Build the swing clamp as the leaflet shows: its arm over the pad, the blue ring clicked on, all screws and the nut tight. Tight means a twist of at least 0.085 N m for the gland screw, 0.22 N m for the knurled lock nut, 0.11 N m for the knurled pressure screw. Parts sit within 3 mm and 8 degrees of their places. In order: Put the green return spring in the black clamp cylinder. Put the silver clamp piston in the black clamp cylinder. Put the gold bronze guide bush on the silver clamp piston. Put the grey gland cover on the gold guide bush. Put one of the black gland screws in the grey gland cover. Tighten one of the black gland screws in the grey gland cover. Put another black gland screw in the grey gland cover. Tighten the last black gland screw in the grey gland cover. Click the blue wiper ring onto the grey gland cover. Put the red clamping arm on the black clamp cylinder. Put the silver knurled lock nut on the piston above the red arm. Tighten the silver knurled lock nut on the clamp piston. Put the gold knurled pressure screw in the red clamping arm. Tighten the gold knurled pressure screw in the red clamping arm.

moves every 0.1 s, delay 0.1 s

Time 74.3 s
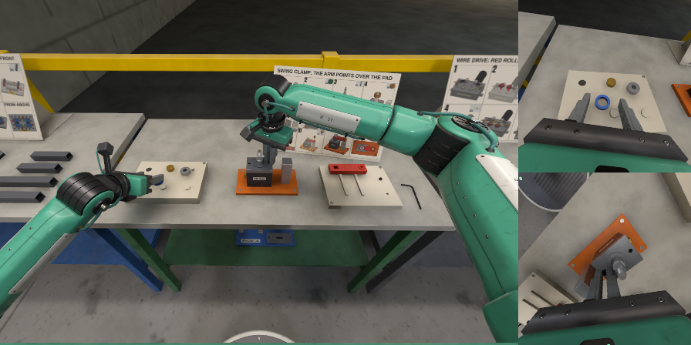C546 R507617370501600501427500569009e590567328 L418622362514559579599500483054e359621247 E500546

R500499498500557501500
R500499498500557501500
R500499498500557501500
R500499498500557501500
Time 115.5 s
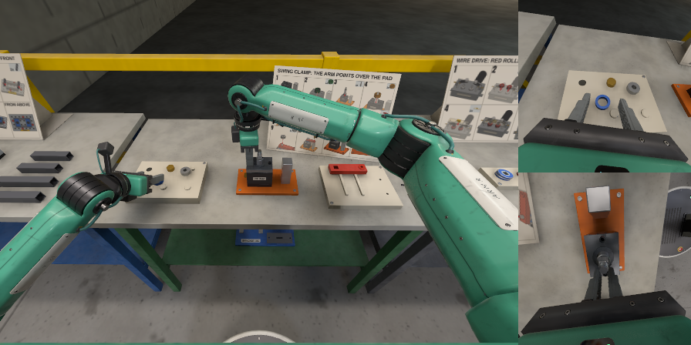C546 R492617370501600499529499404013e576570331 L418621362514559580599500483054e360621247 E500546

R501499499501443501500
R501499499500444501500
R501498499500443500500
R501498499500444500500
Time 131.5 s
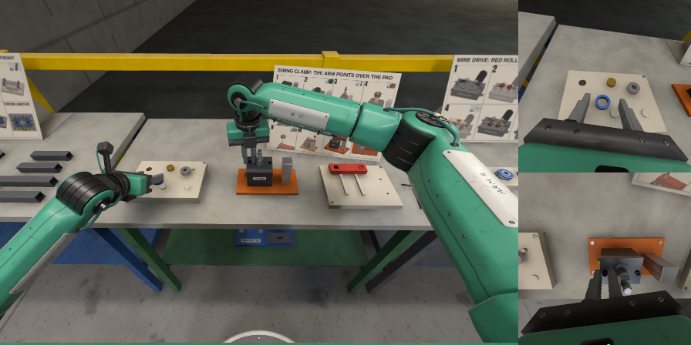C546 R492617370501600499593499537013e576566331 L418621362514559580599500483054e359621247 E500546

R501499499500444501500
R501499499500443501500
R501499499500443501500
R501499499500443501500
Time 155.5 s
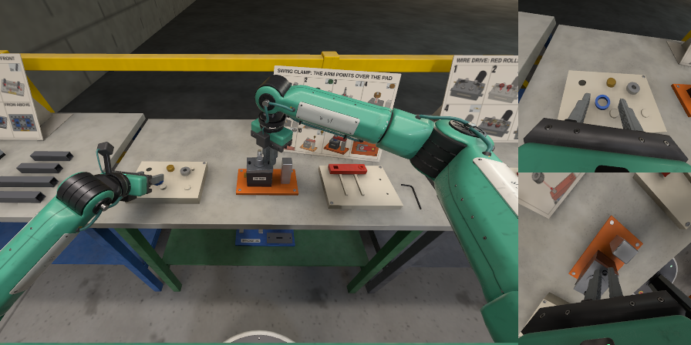C546 R507618370500600500574499433014e590569328 L418621362514559580599500483054e359621247 E500546

hold
hold
R500500499499503500500
R500500499500518500500
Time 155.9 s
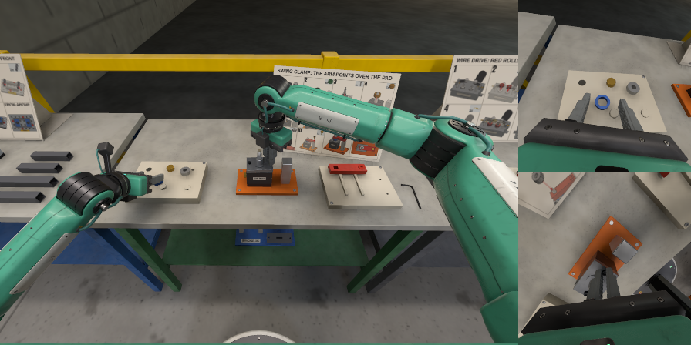C546 R507618370501600500574499433008e589569328 L418621362513559580599500483054e359621247 E500546

R500500499500534500500
R501500499500543500500
R501500499500545500500
R501500499500545500500
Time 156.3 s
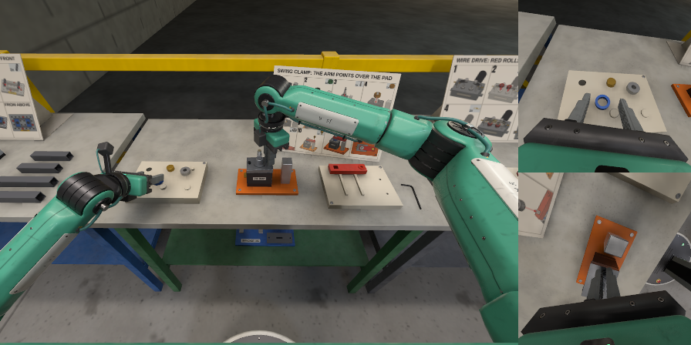C546 R507618370501600499543499410008e590570328 L418621362514559580599500483054e359621247 E500546

R501500499500542500500
R501500499499527500500
R501500499
hold
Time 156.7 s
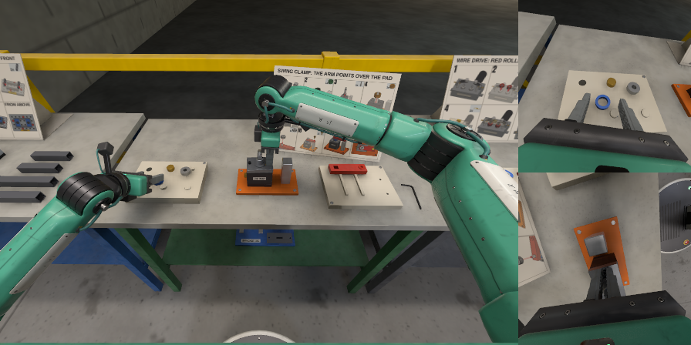C546 R507618370500600499488499401009e590571328 L418621362514559580599500483054e359621247 E500546

hold
R501500499500500500515
R501500499500500500505
hold
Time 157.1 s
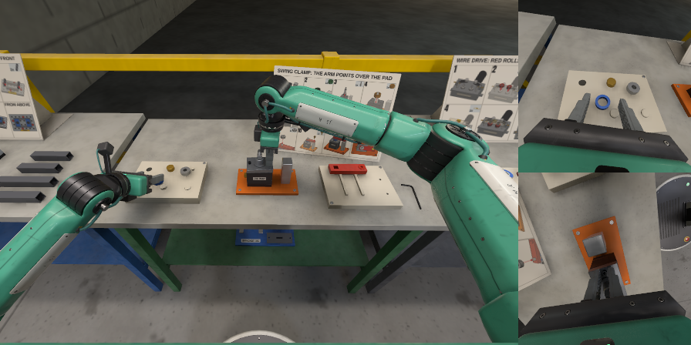C546 R507618370501600499488499401013e590571328 L418621362514559579599500483054e359621247 E500546

hold
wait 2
L501503502
L502508505
L502512508
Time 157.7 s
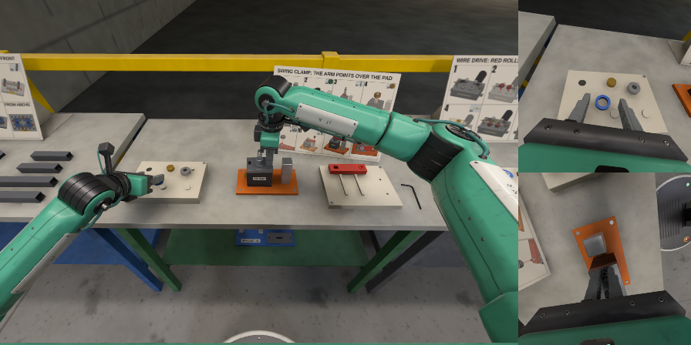C546 R507618370501600499488499401014e590571328 L418623363513559579599500483054e360622247 E500546

L502514509
L502512507
L502509505
hold
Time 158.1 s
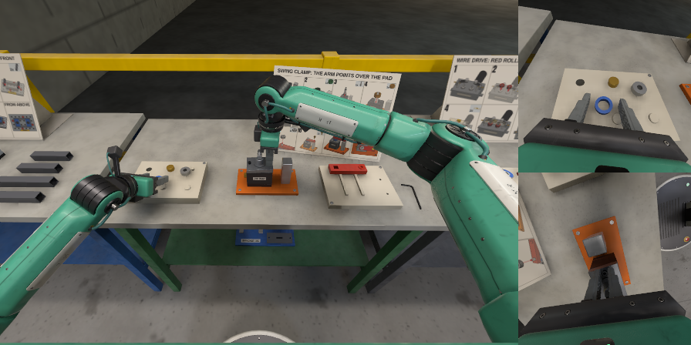C546 R507618370501600499488499401014e590571327 L418628367514559579599500483054e363625249 E500546

hold
hold
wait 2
L501499499500500500460
L501499499500500500460
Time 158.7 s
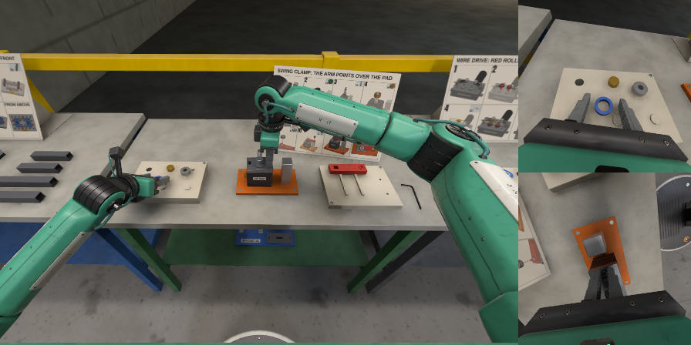C546 R507618370501600499488499401014e590571327 L418629367514559580599500483052e363625249 E500546

L501499499500500500460
hold
hold
hold
R502492499500500500540 L502492499
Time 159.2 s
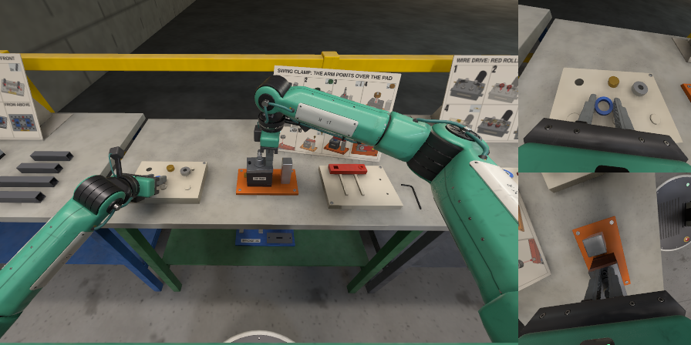C546 R507618370501600499488499401014e590571327 L418629367514559579599500483032e363625249 E500546

R504485499 L506483500
R509481499500499499500 L518475501500503500500
R517483499500495498500 L532470502500506500500
R527490500500484496500 L543466502500509500500
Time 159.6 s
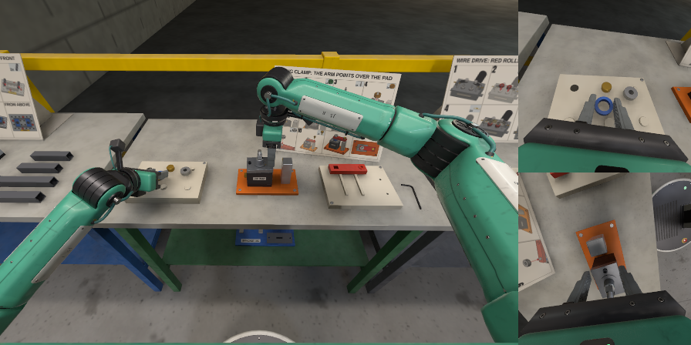C546 R510612370502600499489499401054e591569328 L423622367516559579598500481032e364625253 E500546

R534498500501473493500 L549465502500512500500
R533502501502466490500 L552466502500514500500
R530501502504463489500 L553470502500514500500
R531502504506458488500 L555474502500514500500
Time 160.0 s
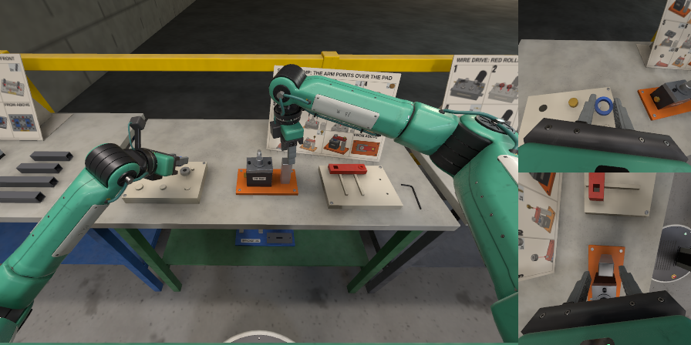C546 R524611371514599506536500407054e599564325 L446607369531559574592500462032e372624274 E500546

R535504505508454488500 L557478503500514500500
R539505507510450489500 L559483503500514500500
R540506508512450491500 L560486502500514500500
R539507508514451494500 L560488502501513499500
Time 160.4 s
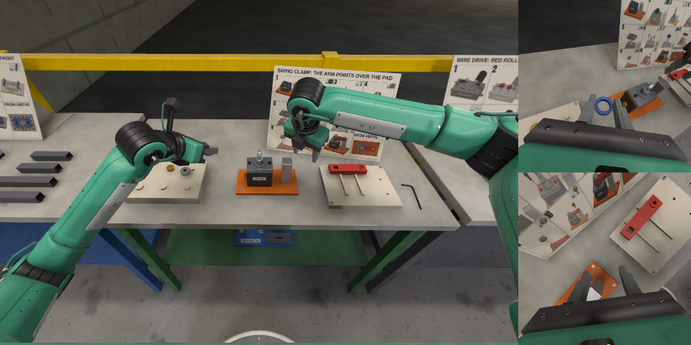C546 R539614374517594531588500453054e614561317 L471599370545560567583500444032e386623291 E500546

R536507508514452496500e555503459 L559491502501512499500
R534507508515451499500e556504451 L558495501500513500500
R531507507515452501500e552507447 L552498501500513500500
R526506504513456503500e542506451 L537500501500510500500
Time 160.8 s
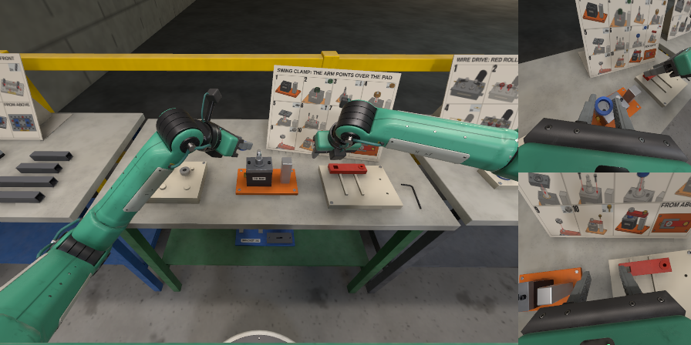C546 R553617377489585552598500521054e637563297 L494597371556560557571501430032e400621302 E500546

R521505502511462504500e529501461 L520501500500506499500
R518504502509466505500e522501468 L510501499500503499500
R516503501508469506500e515504476 L505501499
R516503501507472507500e509508484
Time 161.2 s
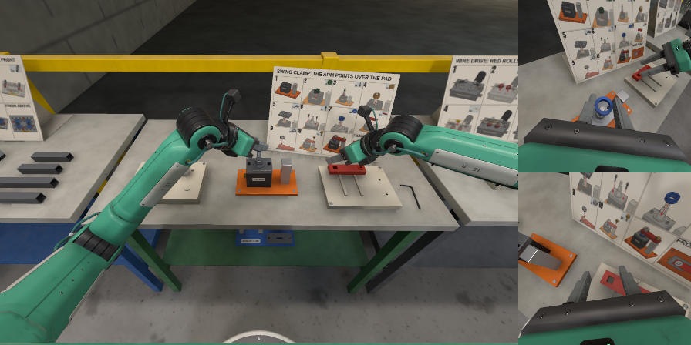C546 R561620378460577550578500562054e646564285 L501598372560560554567500426032e404621304 E500546

R516502501506473507500e505516489
R516502499506472506500e501527493
R517503498505469507500e495537500
R519503497504466509500e489541506
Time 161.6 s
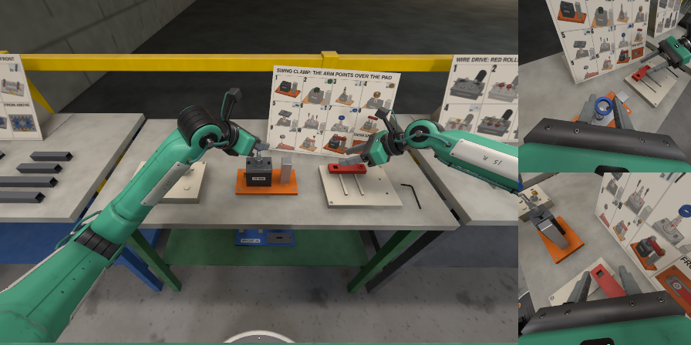C546 R568622378436569534548500588054e649570279 L501598372560559554567500426032e404621304 E500546

R519503496504467510500e484535515
R516502496503472509500
R511501496502479506500
R504500497501489503500
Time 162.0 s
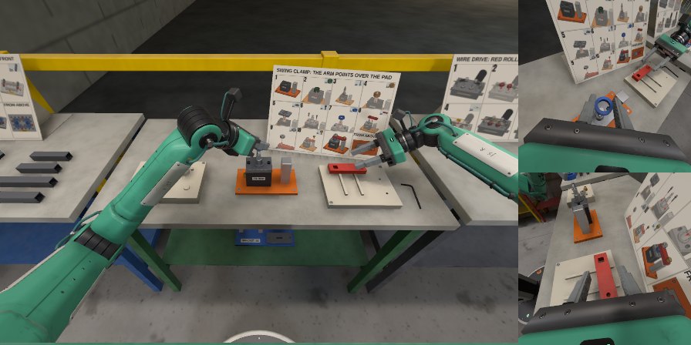C546 R576623377418557503504500600054e642584284 L501598372560560554567500426032e404621304 E500546

R500499498
hold
hold
hold
hold
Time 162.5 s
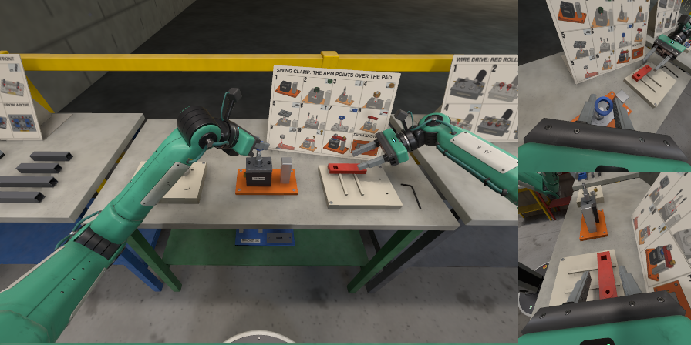C546 R576623377418557501501500600054e642584285 L501598372560559554567500426032e404621304 E500546

hold
R498498499 L498499499
R497498499 L497499499
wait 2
R499499499
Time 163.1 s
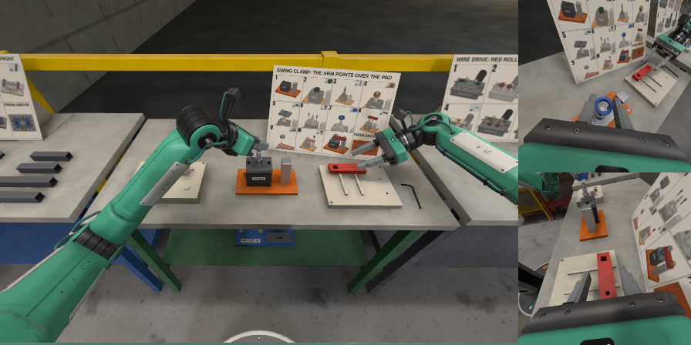C546 R576623377418557501501500600054e642584285 L500598372560559554567500426032e404621304 E500546

hold
L499502498
L498508498501500501500
L498514498
L498520499
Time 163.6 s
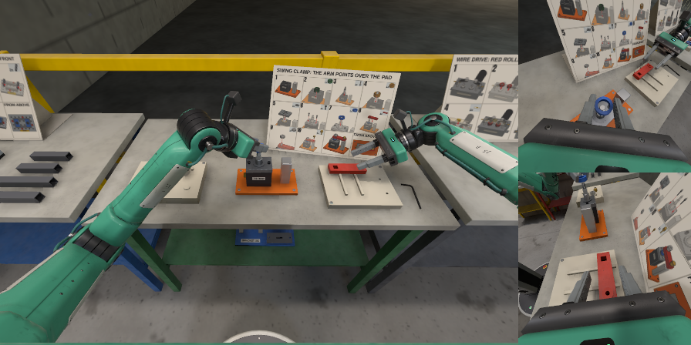C546 R576623377418557501501500600054e642584285 L500600371559560554567501426032e403622303 E500546

L499522499
L499520499
L499516499
L499513499
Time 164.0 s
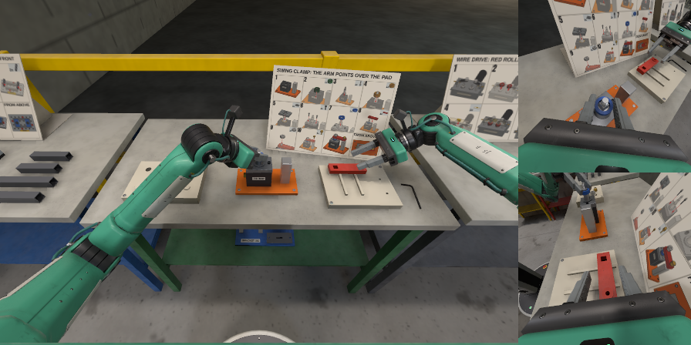C546 R576623377418557501501500600054e642584285 L500610372559559554567501426032e402626298 E500546

L499512499
L499509499
L499505499
hold
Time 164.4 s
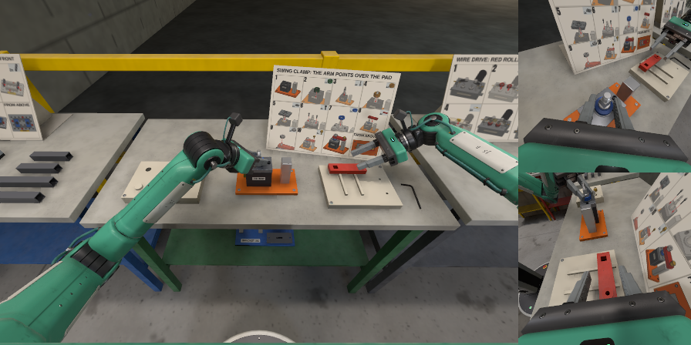C546 R576623377418557501501500600054e642584285 L500613372560559555567501426032e401628296 E500546

hold
hold
R499499500
L498504499499500501500
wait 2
L498502499
L498501499
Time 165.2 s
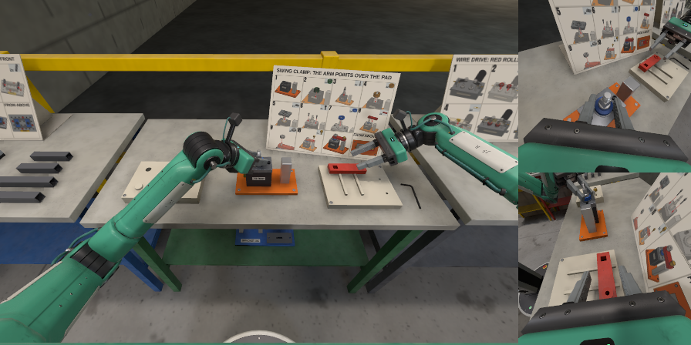C546 R576623377418557501501500600054e642584286 L500613372560559554567501426032e401628297 E500546

L498499499
L498498499
hold
hold
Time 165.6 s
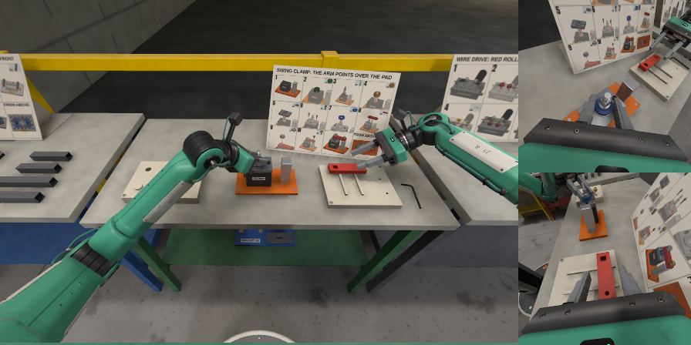C546 R576623377418557501501500600054e642584285 L500613372560560554567500426032e401628297 E500546

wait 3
L498498499501500500518
hold
L498498499500500501500
hold
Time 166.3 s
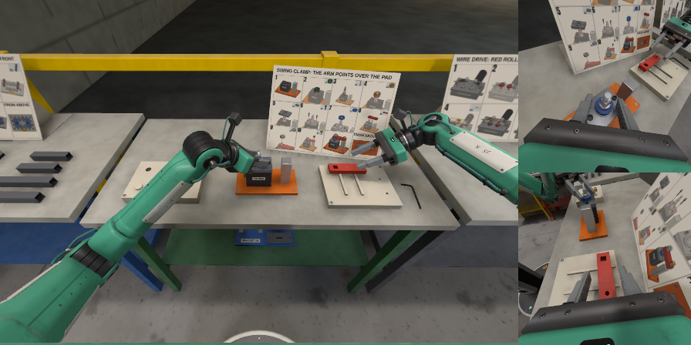C546 R576623377418557501501500600054e642584285 L500613372560559554567501425050e401628297 E500546

L500499499
hold
hold
hold
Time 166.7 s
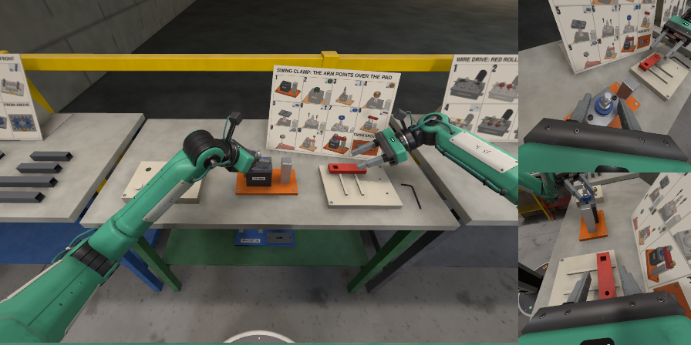C546 R576623377418557501501500600054e642584285 L500613372559560554567501425050e401627297 E500546

R496504498
R492510498
R489515498
R488516499
R489514499
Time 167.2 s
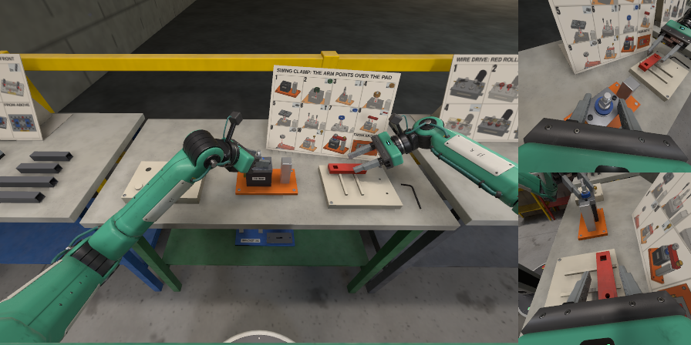C546 R573627377418557501501500600054e641586286 L500613372559560554567501425050e401627297 E500546

R492510499500500499500
R496504499
hold
hold
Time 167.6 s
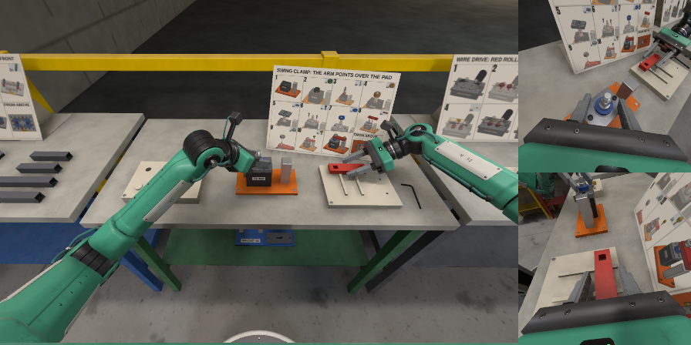C546 R570632377418557500501500600054e640588287 L500613372559560554567501425050e401627297 E500546

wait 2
R499499499500500500460
R499499499500500500460
R499499499500500500460
R499499499500500500490
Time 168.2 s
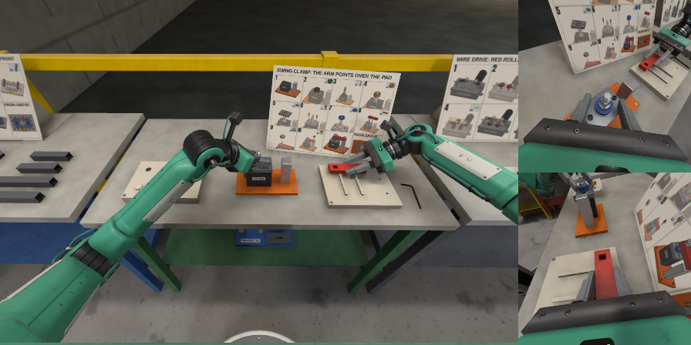C546 R570632377418557500501500600034e640588287 L500613372559560554567501425050e401627297 E500546

R499499499500500500490
R499499499500500500490
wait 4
R498492499 L495495495
R496484498 L489491491500499500500
R485472497 L476489489499496501500
R474464495 L465490490497490503500
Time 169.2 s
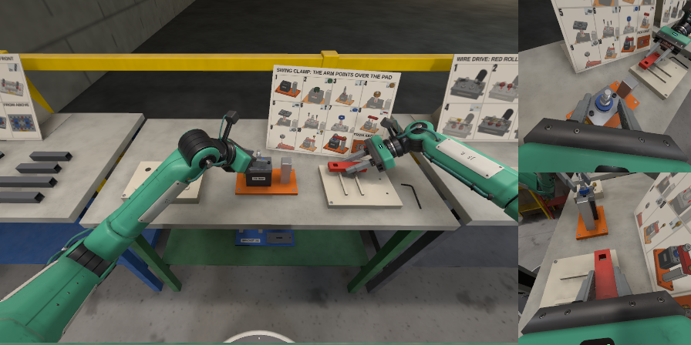C546 R569629376418557500501500600034e640587286 L497611369558560554568501426050e399627296 E500546

R464459494 L458494496491479507500
R461459494 L456500502485468510500
R458462494500500501500e493489513 L458504504482463510500e507480523
R455465494e491490516 L460506503481461508500e496464528
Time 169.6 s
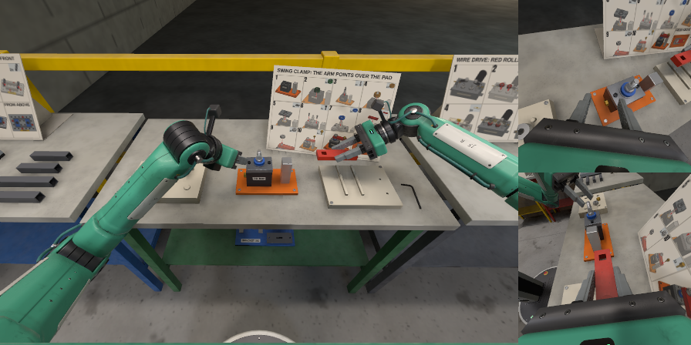C546 R555613375418557501501500600034e640583289 L480609369532574559588499453050e396624298 E500546

R451471493e488493518 L458508501479458505500e485451530
R448475492500501501500e485496520 L454510499476455503500e482447527
R446481492e482497521 L453513498475454499500e480451518
R447486493e480498522 L455515498476454495500e477456509
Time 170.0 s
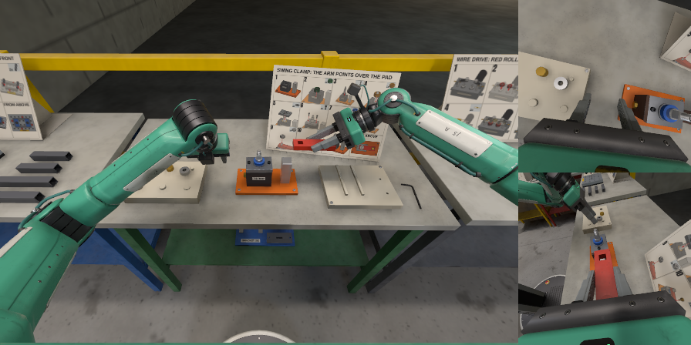C546 R531602372418557501502500600034e634579298 L460615369493593535598499522050e389601310 E500546

R448491493e478500523 L458518498478454490500e472461500
R452496493e478501521 L463518498481457488500e471465495
R463499494501500501500e482502516 L472514498486465489500e475471493
R478500496 L483509498491476491500e485486494
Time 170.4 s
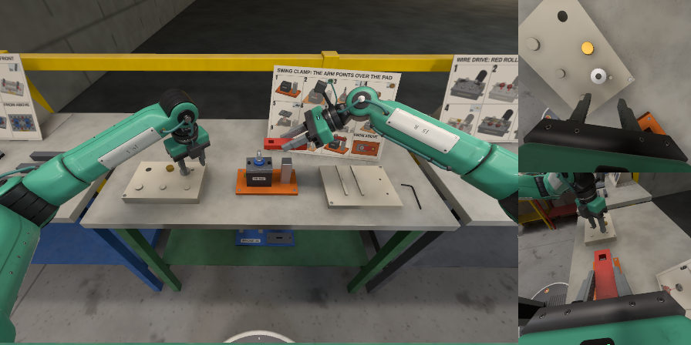C546 R512600369417556502502500600034e626579306 L445622369496600504568500574050e378587308 E500546

R492500497 L493503498496489495500e493496496
hold
R501498499 L501499500
hold
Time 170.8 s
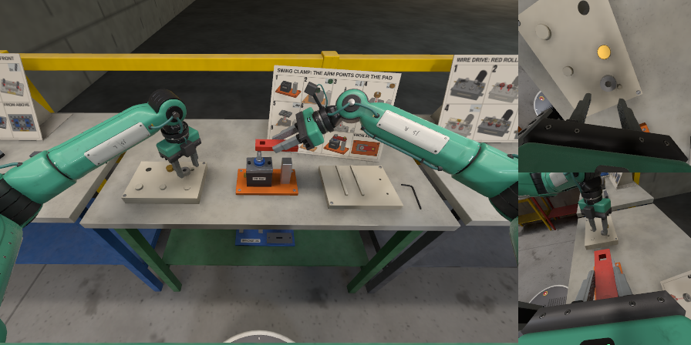C546 R509601369417556502502499600034e625579307 L443623369500600500560500580050e375585307 E500546

hold
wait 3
R501498498 L501499498
R502498498
hold
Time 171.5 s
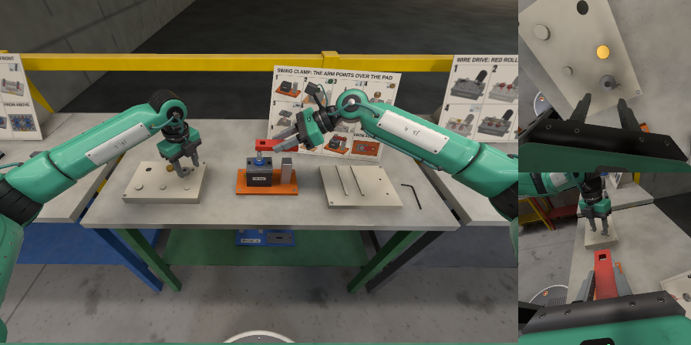C546 R509601369417556502502499600034e625579306 L444624369500600500560500580050e376586307 E500546

hold
hold
R496502499
R492506498500501501500
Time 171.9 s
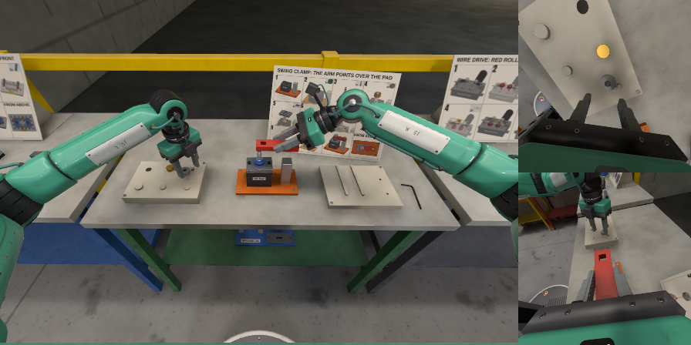C546 R510601369417556502502499600034e625579306 L444624369500600500560500580050e376586307 E500546

R493512498
R497515499
R500514499 L501498499
R500511499
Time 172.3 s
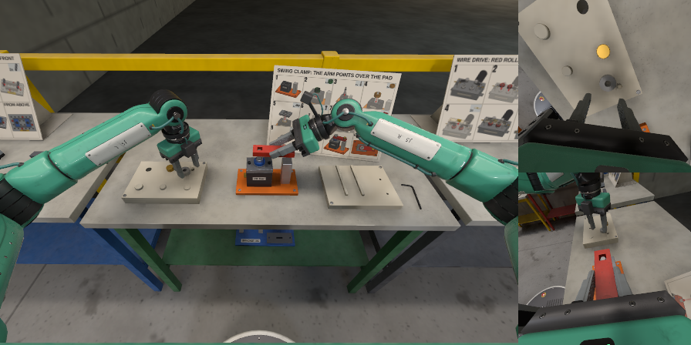C546 R507608369417556502503500600034e624583306 L444624369500600500560500580050e376586307 E500546

R500509499
R500508499
R501504499
hold
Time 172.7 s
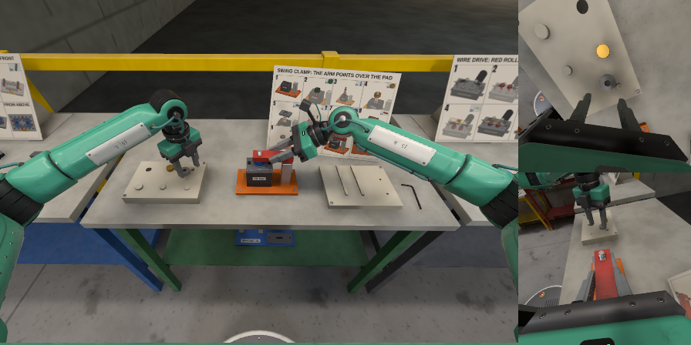C546 R507611369417555502503500600034e623585306 L444623369500600500560500580050e376585307 E500546

hold
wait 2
R500500499500500499518
hold
hold
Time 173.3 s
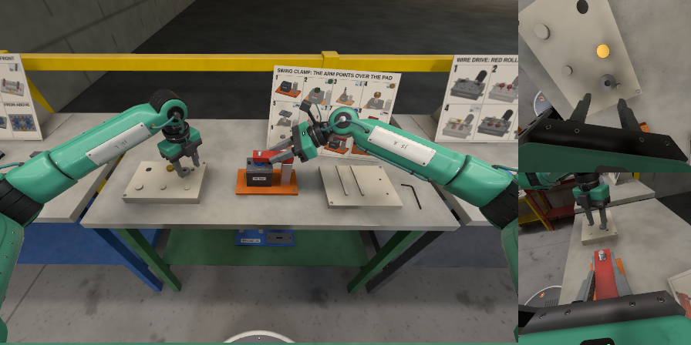C546 R507611369417555503503500600051e623585306 L444623369500600500560500580050e376586308 E500546

hold
hold
hold
L498499500500493500500
L497499502500487500500
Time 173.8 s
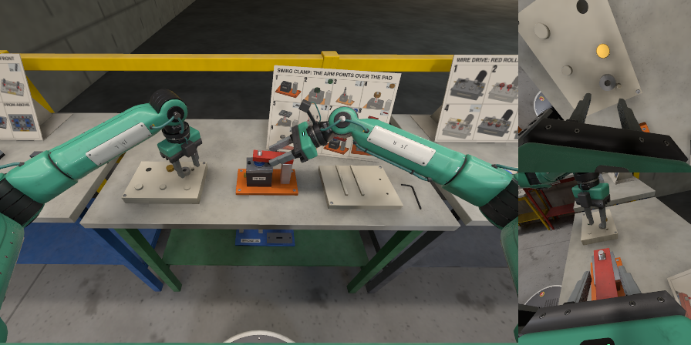C546 R507612369417556503503500600052e623585306 L444623369500600500558500582050e376586308 E500546

L495500503500483500500
L495500503501481500500
L494499503501480500500
L494499503500480500500
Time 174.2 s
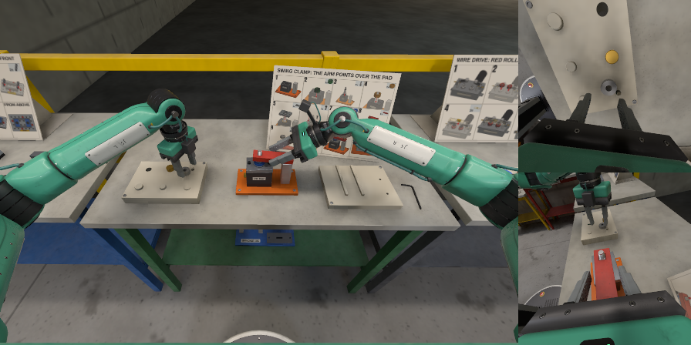C546 R507612369417556503503500600052e623585306 L442624371500600501537499593050e376586307 E500546

L494500504500480500500
L495500504500480500500
L496500503500481500500
L496501502500482500500
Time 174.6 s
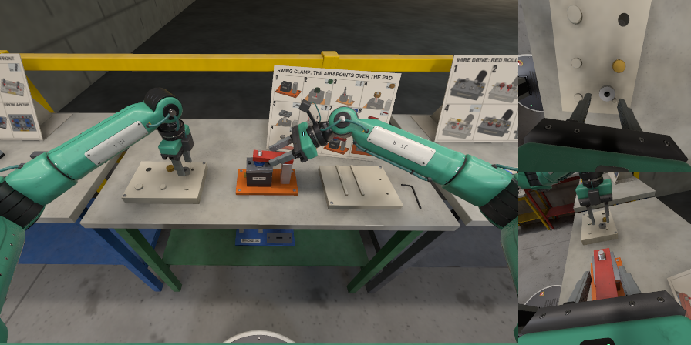C546 R507612369417556503503500600052e623585306 L439624373500600500509500600050e376587307 E500546

L497506501500486500500
L497511501500492500500
L499513500
L500512499
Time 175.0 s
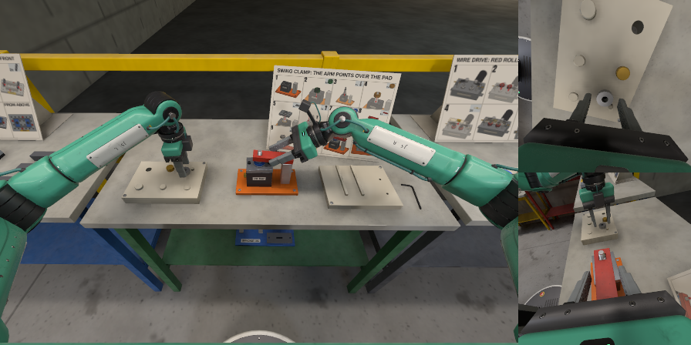C546 R507612369417556503503500600052e623585306 L438627374500600500492500600050e376589306 E500546

L500507499
L500502499
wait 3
L500499499500500500460
L500499499500500500460
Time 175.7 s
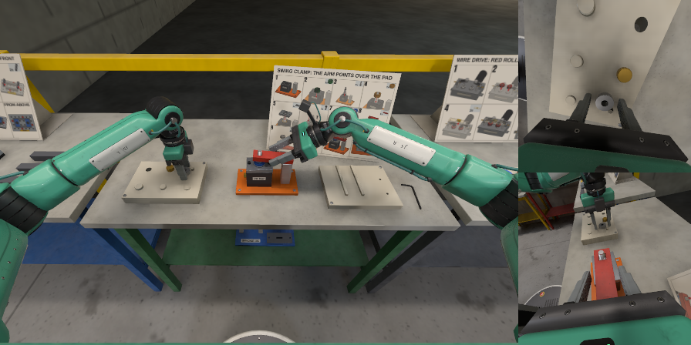C546 R507612369417556503503500600052e623585306 L438630374500600500492500600050e376590306 E500546

L500499499500500500460
hold
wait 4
R505496498 L501492499
R512492498 L503484499
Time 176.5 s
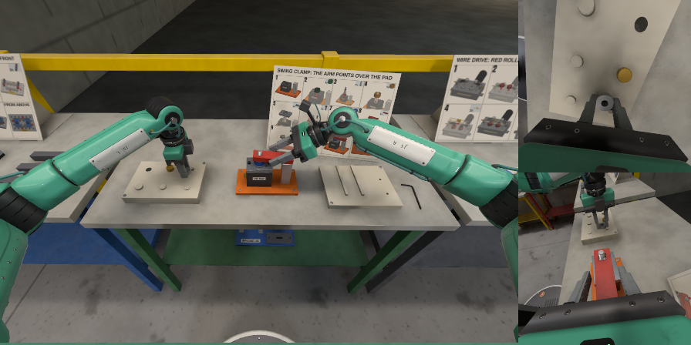C546 R507611369417556502503500600052e624585306 L438630374500600500492500600030e376590306 E500546

R522486498 L513475498
R531483497500501500500 L525468497
R541484497500505500500 L535463497500501501500e518474522
R548486497500509500500 L540461497e518461524
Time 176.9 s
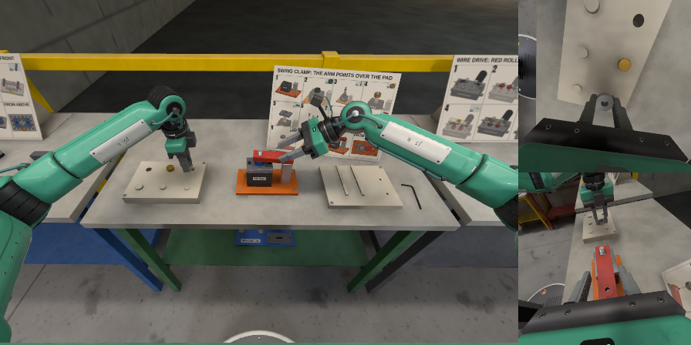C546 R518606369417556504504500600052e632582299 L445619373500600500492500600030e381584311 E500546

R551489497500511499500 L543463497500501500500e522459524
R551493497500511499500 L546467496500501500500e528466523
R551496497500510499500 L548473497500501500500e532469522
R552498497499510499500e523490468 L551478497500501500500e537473520
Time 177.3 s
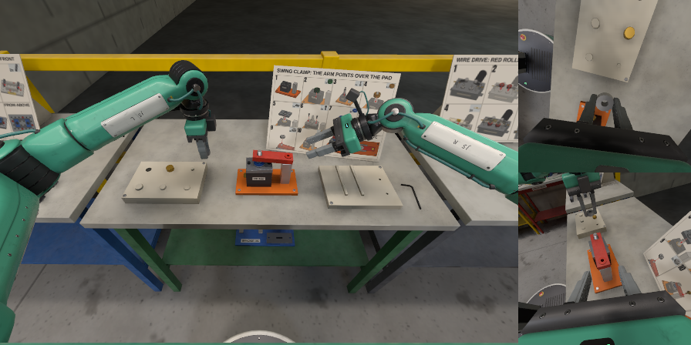C546 R539602368419557517520499598052e644577285 L463605372499600500494500600030e391568321 E500546

R552498497499510499500e521488467 L553482496501501500500e540481519
R551499497500510499500 L553487495501502500500
R548500497500510499500 L551493496
R542500497499509499500 L546498497500501499500
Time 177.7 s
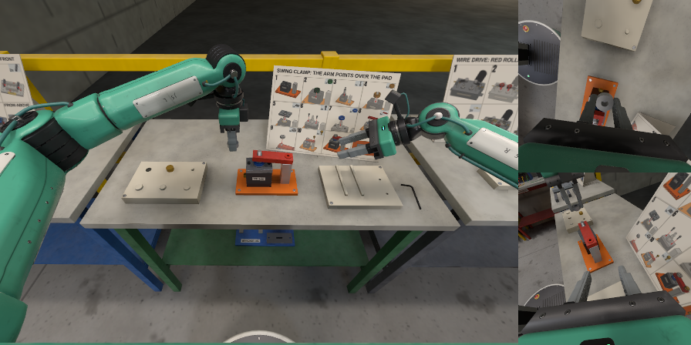C546 R558602367423558527532500595052e651574273 L483599371499600501496499600030e403563327 E500546

R530500498499507499500 L535501497
R518499498500504499500 L521502498
R507499499 L509501499
hold
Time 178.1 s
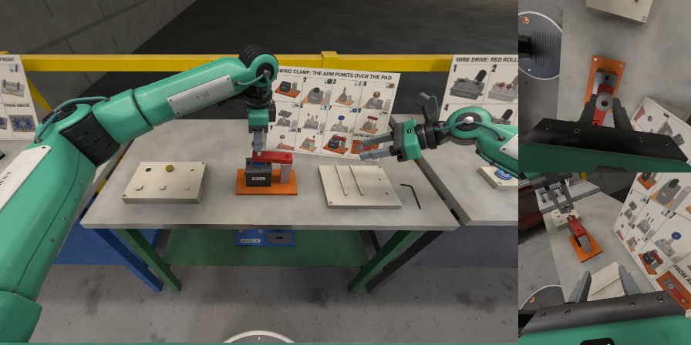C546 R572603366426559534542500591052e655571264 L499600370499600500496500600030e416563331 E500546

R499499499
hold
hold
hold
hold
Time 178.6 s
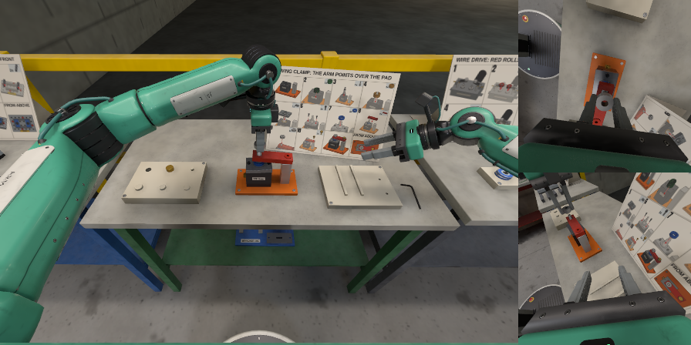C546 R573603366427559534542500591052e655571264 L499600370500600500496500600030e417563331 E500546

R498499499 L497499499
hold
hold
hold
L499502498
